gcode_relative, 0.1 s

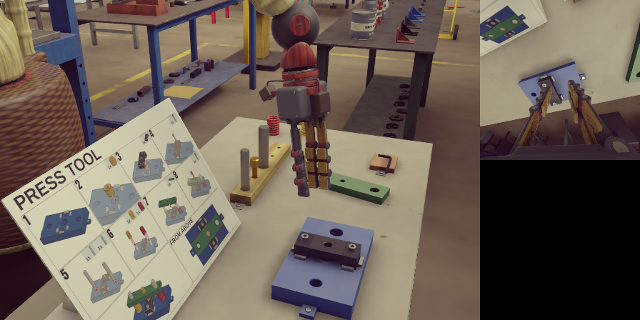R 729 26 137, 18 -17 -97, 38 92 -9, 38. Base. Camera 867 -752 567, -30 85 -44, 94 33 -1

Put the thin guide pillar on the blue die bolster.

G91 G1 X-5.0 Y3.1 Z1.6 A-1.3 B0.4 C4.1 S37.7
